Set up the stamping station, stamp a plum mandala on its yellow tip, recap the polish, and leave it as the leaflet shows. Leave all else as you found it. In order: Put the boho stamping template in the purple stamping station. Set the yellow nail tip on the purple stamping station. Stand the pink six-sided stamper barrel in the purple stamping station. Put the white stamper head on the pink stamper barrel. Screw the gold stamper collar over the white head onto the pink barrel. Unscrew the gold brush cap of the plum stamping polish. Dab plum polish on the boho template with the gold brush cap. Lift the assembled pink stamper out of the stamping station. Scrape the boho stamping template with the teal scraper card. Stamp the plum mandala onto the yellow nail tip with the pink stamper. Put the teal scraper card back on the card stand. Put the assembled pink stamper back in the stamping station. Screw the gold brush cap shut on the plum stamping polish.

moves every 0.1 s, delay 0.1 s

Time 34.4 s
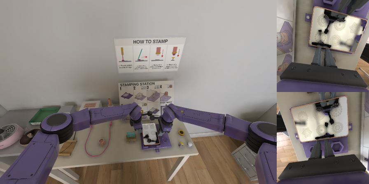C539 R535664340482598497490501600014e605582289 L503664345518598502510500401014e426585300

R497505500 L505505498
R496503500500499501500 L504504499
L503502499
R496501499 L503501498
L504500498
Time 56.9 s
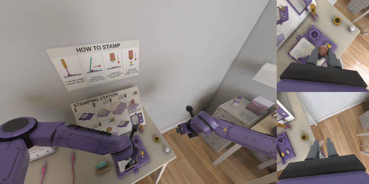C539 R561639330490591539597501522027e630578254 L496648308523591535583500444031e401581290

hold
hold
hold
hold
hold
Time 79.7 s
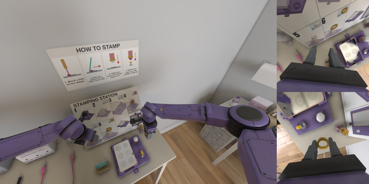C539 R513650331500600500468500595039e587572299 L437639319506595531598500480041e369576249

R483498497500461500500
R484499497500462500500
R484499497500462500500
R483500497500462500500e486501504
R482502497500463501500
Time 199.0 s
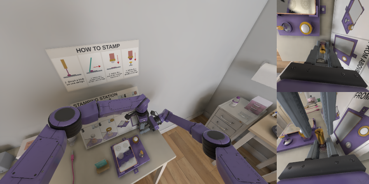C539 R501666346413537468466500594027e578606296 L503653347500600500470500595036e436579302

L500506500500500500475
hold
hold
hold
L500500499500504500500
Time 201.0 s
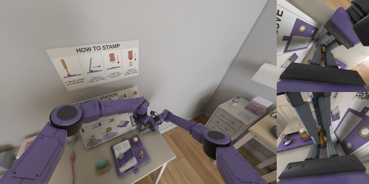C539 R500666346413537468466500594027e578606296 L504656347501600500569500427017e438575302

L499500500500574500500
L498500500500574500500
L498500500500573500500
L498500501501573500500
L499501501501573501500
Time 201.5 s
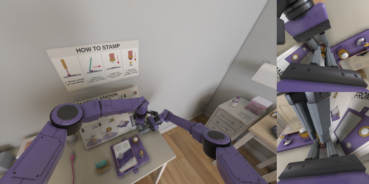C539 R500666346413537468466500594027e578606296 L504656347501600499464500407017e439574302

L499501501501574501500
L499501501500570500500
L499500501500550500500
L500500500500527500500
hold
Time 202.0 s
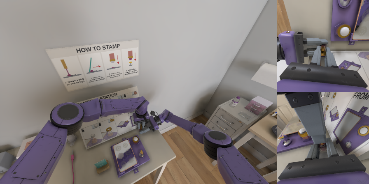C539 R500666347412537470468500595027e579606295 L503656348500600500402500481018e439573302

hold
hold
R501500499500498500515 L500500499500502500528
hold
hold
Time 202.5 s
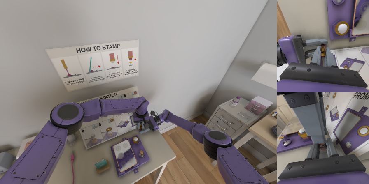C539 R500666346412537470467500595029e579606295 L504656348500600500401500487020e439573302

hold
R503496501 L500497500
R509491503 L500491500
R518483506 L500480500
R526475509 L500468500
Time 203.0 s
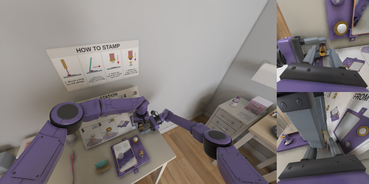C539 R502665347413537468466500594042e579606296 L504655347500600500401500489045e439572301

R531467511 L500459500
R533461511 L500455499
R529462510 L500459499
R523469508 L500468499
R514480505 L500480500
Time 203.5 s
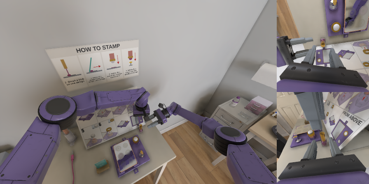C539 R514651351413537469466500594042e588598296 L504639347500600500401500489045e437563300

R507490502
hold
hold
hold
R500500500
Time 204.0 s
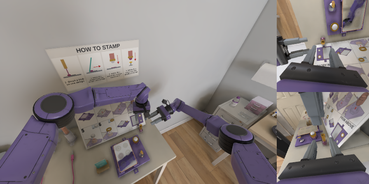C539 R518646353413537468466500594042e590595295 L504634347500600500401500489045e437561299

hold
hold
hold
hold
hold
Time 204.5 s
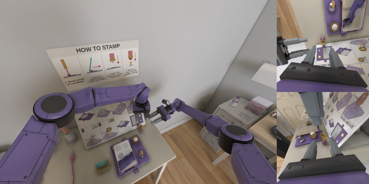C539 R518646353413537468466500594042e590595295 L504634347500600500401500489045e437561299

hold
hold
hold
hold
hold
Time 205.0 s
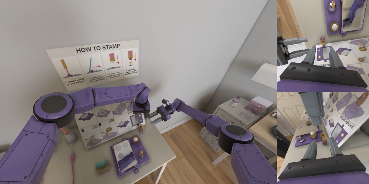C539 R518646353413537468466500594042e590595295 L504634347500600500401500489045e437561299

hold
hold
hold
hold
hold
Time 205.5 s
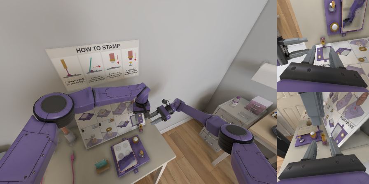C539 R518646353413537468466500594042e590595295 L504634347500600500401500489045e437561299

done
